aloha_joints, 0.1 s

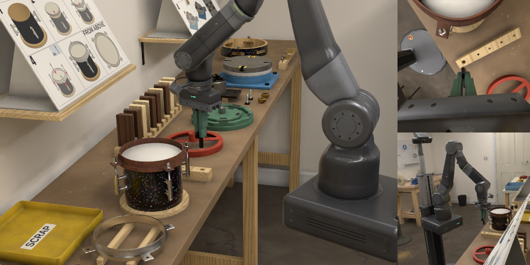R joints -16 31 101 0 48 -72, 475 54 982, 0 0 -100, 100 -3 0, 5. Torso joints 509. Base. Camera -594 1350 1618, 60 -72 -36, -78 -63 -3
[-0.287, 0.538, 1.768, -0.002, 0.832, -1.255, 0.05, 0.509, 0.000, 0.000, 0.000]

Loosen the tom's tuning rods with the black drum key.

[-0.288, 0.497, 1.748, -0.003, 0.893, -1.087, 0.00, 0.509, 0.000, 0.000, 0.000]
